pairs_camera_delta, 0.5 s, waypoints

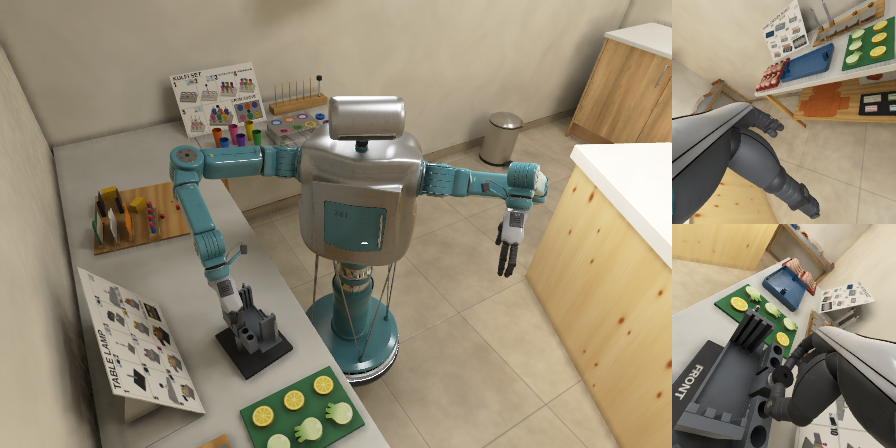R -269 258 1182, -2 74 67, 42 62 -67, 11, tips 18 28 107, 18 64 108, 6 45 63. L 444 87 1177, -3 75 66, 18 -64 74, 96, tips 15 12 123, 21 -106 124, 4 -106 125. Base. Camera 1129, 3 -75 -66

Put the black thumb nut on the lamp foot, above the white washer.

R: position x=-1 y=-3 z=-5 grip=+4 thumb thumb_x=+0 thumb_y=-3 thumb_z=+0 index index_x=+0 index_y=+3 index_z=+0 middle middle_x=+0 middle_y=+0 middle_z=+0 | L: position x=-1 y=+0 z=+0
